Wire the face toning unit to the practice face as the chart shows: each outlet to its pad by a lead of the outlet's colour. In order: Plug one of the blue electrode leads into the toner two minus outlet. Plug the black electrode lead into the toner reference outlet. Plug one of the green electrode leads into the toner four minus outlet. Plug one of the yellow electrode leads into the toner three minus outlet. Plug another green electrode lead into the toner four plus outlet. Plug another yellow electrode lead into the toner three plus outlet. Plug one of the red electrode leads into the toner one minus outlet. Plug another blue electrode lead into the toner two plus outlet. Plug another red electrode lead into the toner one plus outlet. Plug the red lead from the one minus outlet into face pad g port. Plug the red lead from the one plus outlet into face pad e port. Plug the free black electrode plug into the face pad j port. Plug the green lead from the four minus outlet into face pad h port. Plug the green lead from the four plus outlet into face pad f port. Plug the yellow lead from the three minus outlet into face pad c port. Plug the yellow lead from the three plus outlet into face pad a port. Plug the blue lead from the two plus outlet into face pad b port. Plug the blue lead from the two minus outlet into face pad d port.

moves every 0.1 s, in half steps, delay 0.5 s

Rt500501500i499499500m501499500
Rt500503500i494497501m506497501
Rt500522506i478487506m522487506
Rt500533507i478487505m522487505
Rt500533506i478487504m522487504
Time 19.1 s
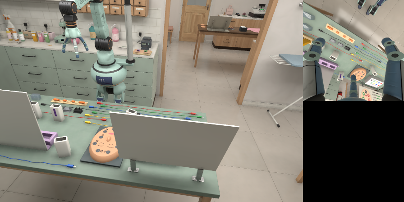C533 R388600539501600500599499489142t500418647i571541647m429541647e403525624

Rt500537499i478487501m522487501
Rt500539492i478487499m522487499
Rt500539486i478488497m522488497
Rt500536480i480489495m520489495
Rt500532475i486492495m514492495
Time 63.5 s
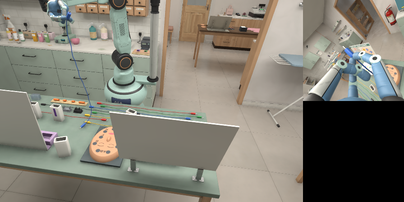C533 R417535454563513423473596494013t500528602i507503643m492502643e454523545

R504502499502498500500
R527504499509490506500
R554508497518478514500
R576514497523470519500
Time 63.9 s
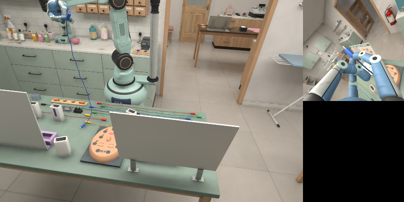C533 R417535454563513423473596494013t500528602i507503643m492502643e454523545

R588522498527466520500
R592532498527464520500
R598542500527462520500
R596554501523466519500
R591562504521470519500
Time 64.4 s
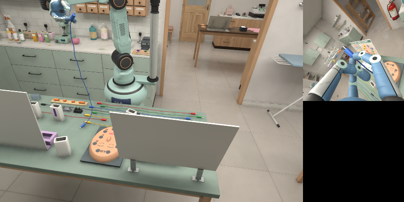C533 R423536454568521430469595498013t500529602i507503643m492502643e454523545

R587568505516474520500
R583572505514476519500
R583574505514478521500
R583578505511482525500
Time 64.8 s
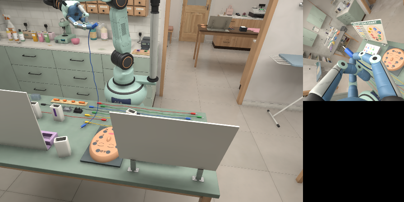C533 R444544454579543456455589506013t500528602i507503643m492502643e454523545

R583580505509484528500
R581580502506486530500
R580580500506488532500
R578580500503488535500
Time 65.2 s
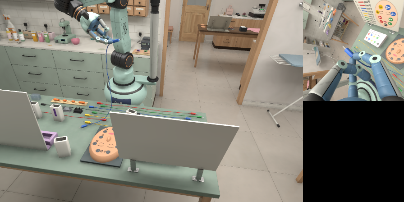C533 R463559455578559479441581507013t500528602i507503643m492502643e455523545

R578582498501488537500
R578582498501488537500
R578582498500488539500
R581584494498488540500
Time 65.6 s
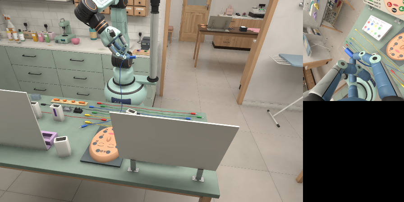C533 R481577457567574494426567504013t500528602i507503643m492502643e455523546

R581582494496488542500
R581582492493486544500
R580580488491486543500
R577580483491486543500
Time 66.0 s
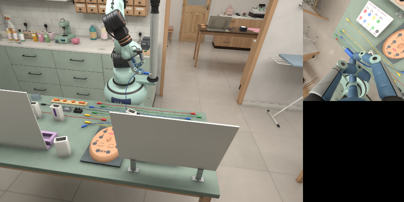C533 R498595456544590501410544497013t500528602i507503643m492502643e456524540

R572576478488486547500
R563568472486486546500
R552558466486484546500
R543552458486484546500
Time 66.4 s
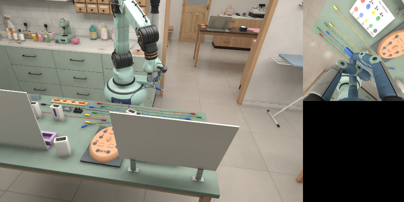C533 R514614455513599502402513487012t500528602i506503643m493502643e465527527

R536550452485484546500
R528548451483486545500
R521552447483486545500
R515556446485486544500
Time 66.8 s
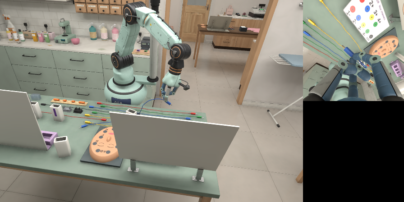C533 R529630450479598495405478477012t500528602i506503643m493502643e486538513

R505552454488488538500
R499548465490490529500
R495536476492494519500
R493526484495496513500
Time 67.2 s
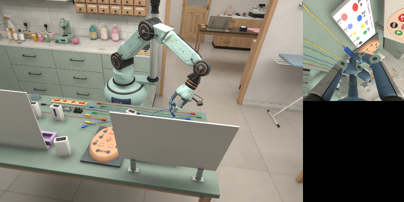C533 R536641440449584481422445471012t500528602i506503643m493502643e506556504

R494520491498498508500
R495516493499498506500
R497510495
R498506498
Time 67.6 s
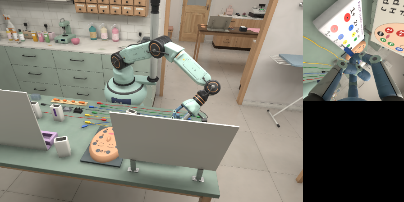C533 R538651430430564469443423471012t500528602i506503643m493502643e518576499

hold
R498502500
hold
hold
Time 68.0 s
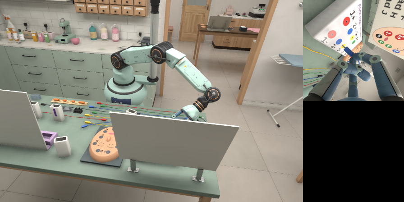C533 R537656427426558466449419472012t500528602i506503643m493502643e521583497

hold
R496506501500500502500
R489512502499500504500
R489512502501500504500
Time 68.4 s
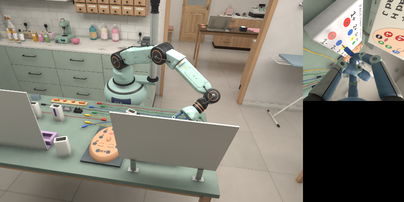C533 R536657427426558466449419472012t500528602i506503643m493502643e521583497

R495510503501500504500
R498508502
R500506500
hold
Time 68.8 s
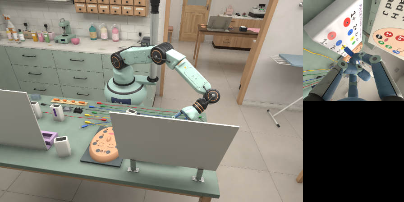C533 R536657427426558466450418472012t500528602i506503643m493502643e521583497

hold
R500500500
hold
R498502500
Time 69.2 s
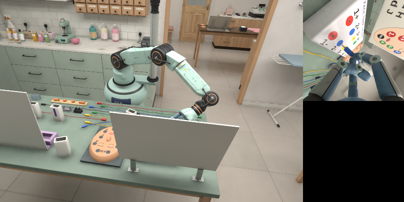C533 R534660427424556466452417471012t500528602i506503643m493502643e521585496

R491510502
R485516503
R485518503
R485514501
R490510500
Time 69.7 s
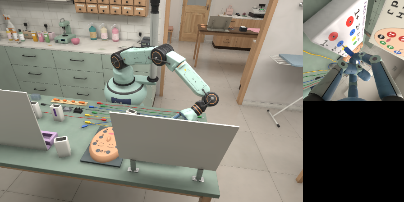C533 R534660427424556466452417471012t500528602i506503643m493502643e521585496

R498506500
R506504501
R510504500
R512504500
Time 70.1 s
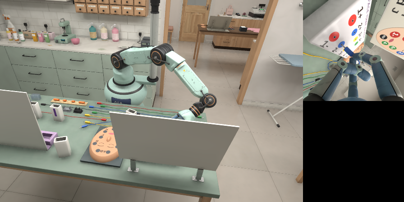C533 R532663428424556466452417471012t500528602i506503643m493502643e520584496

R512502500
Rt500500499
hold
hold
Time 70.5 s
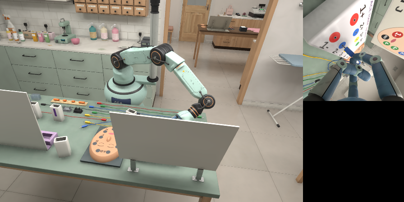C533 R531664428424555466452417472013t500528602i506505643m493503643e520584496

Rt500500501
hold
R502506500
R502510500
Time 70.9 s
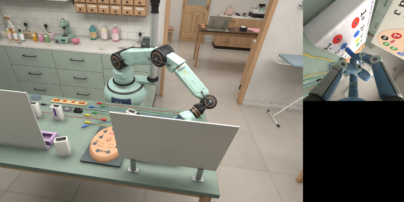C533 R533664428424555466452417471013t500528601i506505643m493503644e521586496

R504516501
R506522501
R508524500
R508524500
R502520500t500500499
R491516502m508491494
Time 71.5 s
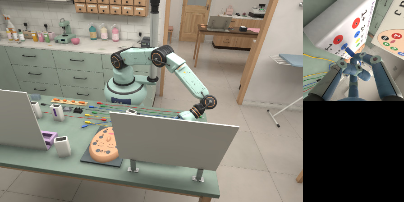C533 R533665428424555466452417471014t500528602i506506643m493505644e521587496

R488502500
R490490498t500500501m508492495
R495486497i491496496m508495496
Ri491500496m507499497
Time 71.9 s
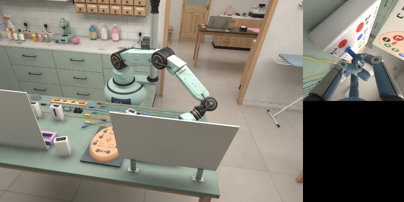C533 R535668428424555466452417472019t500528602i506510644m492509645e523590496

R500494500
hold
hold
Rt500500499i511505500m490506500
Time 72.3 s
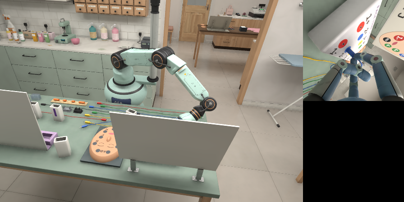C533 R533668428424555466452417472014t500529601i507505643m493504643e522588496

Ri510504499m491505499
Ri510503499m490504499
Ri507503503m493504502
Rt500500501i502502504m498502504
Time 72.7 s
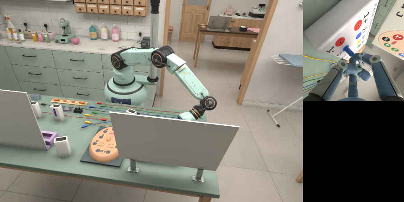C533 R533666428424556466452417471012t500528602i505504642m493502643e521587496

Ri500500504m501501504
Ri498500502
Rm502500501
Ri499500501
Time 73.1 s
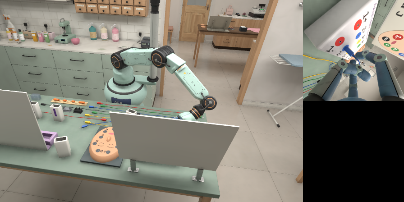C533 R533666428424556466452417471022t500529601i512507641m487506642e521587496

hold
hold
R507480506500502498500
R510458512499502494500
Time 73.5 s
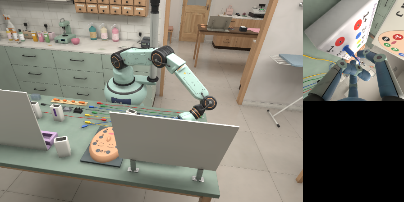C533 R533666428424556466452417471027t500529602i515509646m484508646e521587496

R496436522501506484500
R470424529502510472500
R434428531502514462500
R406438532503516456500
R388452530505518454500
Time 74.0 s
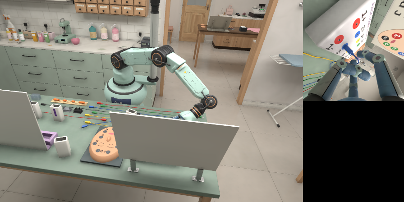C533 R534663429425556466451418472026t500529602i515509647m484509647e521586496

R380464529505518454500
R378474528503518454500
R376478528503518454500
R376484528505518454500
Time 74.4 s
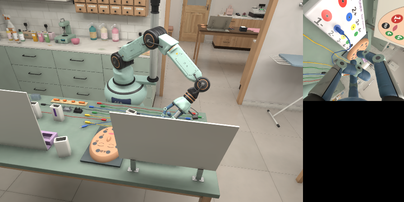C533 R525649435437572472432431476026t500529602i515509647m485509647e510564500

R376488526505516454500
R376492526503516454500
R377494524503518456500
R377498524503518456500
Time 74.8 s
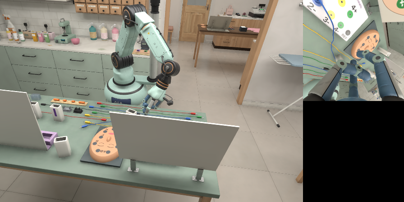C533 R500642442463591480410460485026t500528602i515509647m485509647e483539510

R379502524503516456500
R379506524503516456500
R379508524503516456500
R377512522503516454500
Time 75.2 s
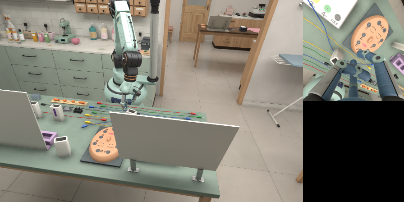C533 R474640448494599485400494497026t500529602i515509647m485509647e461528524

R377514522503516456500
R385518521503514458500
R396522522502512462500
R423520515503510476500
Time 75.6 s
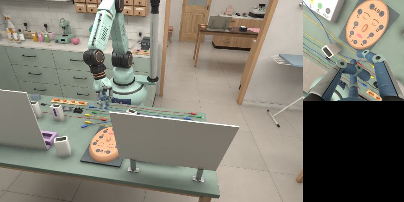C533 R448640453526595485404527510026t500529602i515509647m485509647e452526529

R449516510503506486500
R470512508
R481510504
R489508502500500500500
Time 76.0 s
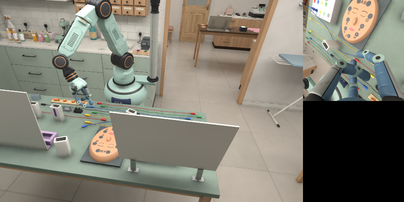C533 R423643458554582481420557520026t500529602i515509647m485509647e435533520

R496506501
R498504500
hold
hold
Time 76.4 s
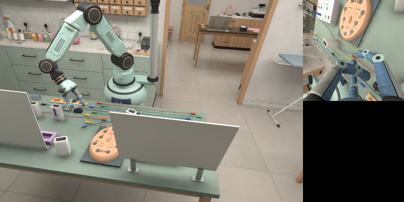C533 R413646460561577480427564524026t500529602i515509647m485509647e423539515

hold
B499501500
B496505500
B493509500
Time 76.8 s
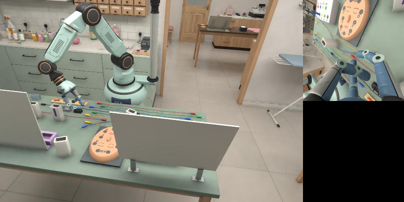C533 R412647460561576480427564524026t500529602i515509647m485509647e422540515

B489515500
B485519500
B481524500
B478528500
B475531500
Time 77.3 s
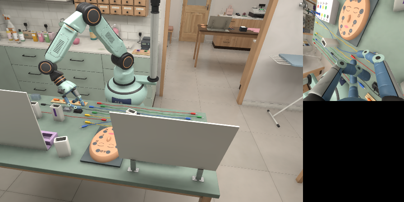C533 R413647461561576480427564524026t500529602i515509647m485509647e423540515

B473533500
B472535500
B471536500
B470537500
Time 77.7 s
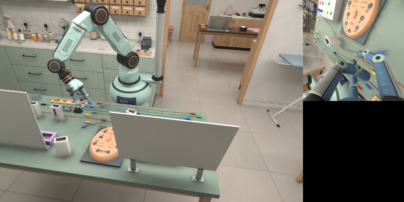C533 R422647467561576480427564524026t500529602i515509647m485509647e431540520

B471537501
B472536501
B473535500
B474532500
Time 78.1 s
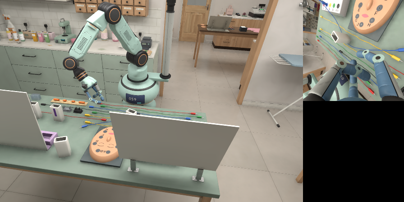C533 R438647477561577480427564524026t500529602i515509647m485509647e447540530

B476530500
B479526500
B482522500
B486518500
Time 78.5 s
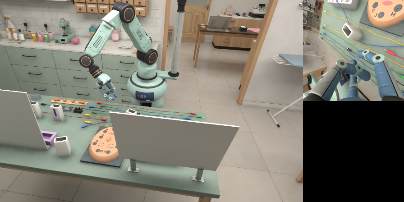C533 R456647487561577480427564524026t500529602i515509647m485509647e464540540

B490514500
B493509500
hold
hold
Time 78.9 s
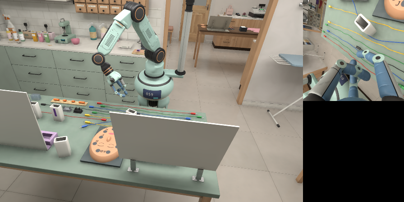C533 R470647496561577480427564524026t500529602i515509647m485509647e478540549

hold
hold
hold
hold
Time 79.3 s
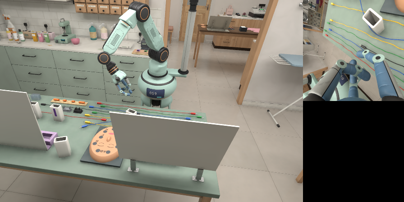C533 R476647499561577480427564524026t500529602i515509647m485509647e485540554

hold
hold
R500518500
R498540500
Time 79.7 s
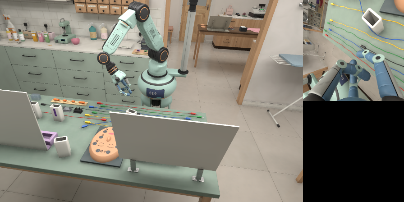C533 R475647499561577480427564524026t500528602i515509647m485509647e485540554

R496562497
R499576496500498500500
R503582496
R509580498500498500500
R511564498
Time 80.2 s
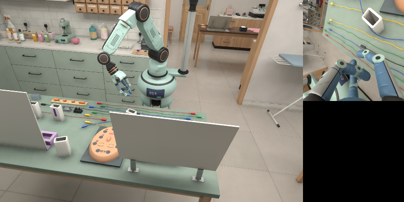C533 R475649499561577480427564524026t500529602i515509647m485509647e485541553

R511542498
R508528500500500502500
R506518499
R504510499
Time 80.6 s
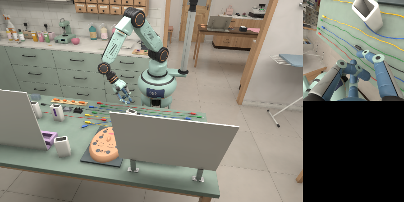C533 R475664499562576481427565523026t500529602i515509647m485509647e478549546

R502506500
R502504500
hold
R500500500
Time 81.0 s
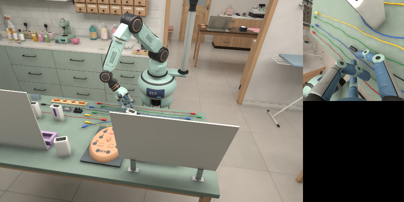C533 R477675498562576481427565522026t500529602i515509647m485509647e475554542

hold
R500502500
R506516499
R512530500
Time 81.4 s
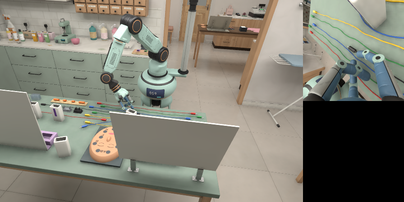C533 R478677498562577481427564523026t500529602i515509647m485509647e475555541

R515532497
R517524495
R517520495
R517518497
R511512498
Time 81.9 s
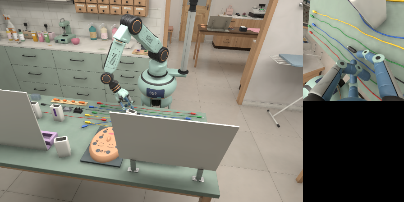C533 R479678498561577481427564522026t500528602i515509647m485509647e475556540

Ri502502501m499502501
Ri503505502m498505502
Ri504507503m497508503
Ri492499501m509500501
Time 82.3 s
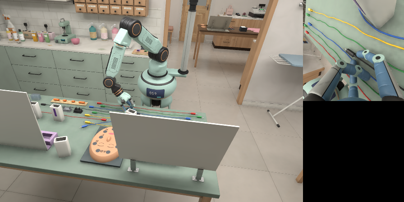C533 R482684497562577481427564523026t500529602i515509647m485509647e474559537

Ri482493491m518493491
Ri483493491
Ri488497493m511497493
Ri490500496m509500496
Ri491501496
Rm508501496
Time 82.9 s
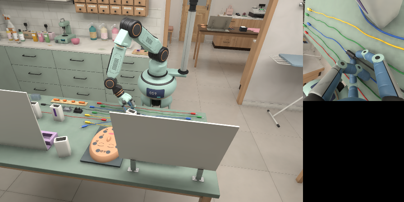C533 R483685497561577481427564522022t500528602i513506646m487506646e475560537

hold
hold
hold
hold
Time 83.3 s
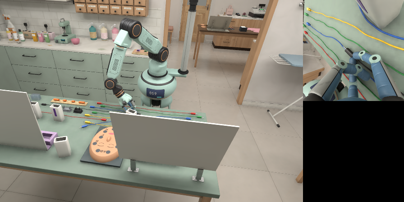C533 R483686497561577481427564523014t500529602i508502644m492502644e475560536

R496476501500500502500
R500450500499500506500
R529438498501498515500
R567442493503494523500
R601464486502492529500
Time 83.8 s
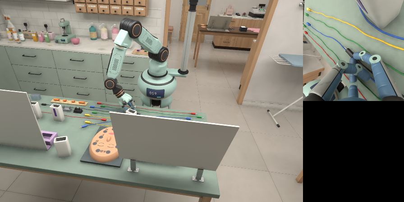C533 R483685497561577481427564523014t500528602i508503644m492503644e475560536

R620490484502494531500
R628504483504494531500
R626506485504494531500
R622502484502494531500
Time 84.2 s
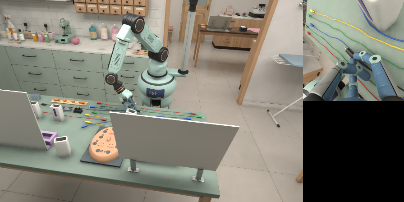C533 R485677497557580481423560522015t500529602i508503644m492504644e481552540

R616496483502494531500
R605492485503494527500
R595488483501496523500
R592482480501496525500
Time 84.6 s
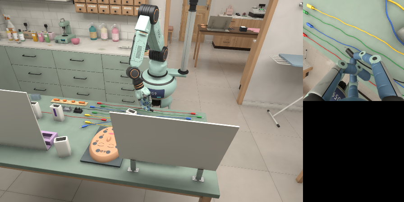C533 R509673494538591486411540519014t500528602i508504644m492504644e502541543

R597474477501496527500
R600458469502496529500
R593442456502494531500
R552432437501494533500
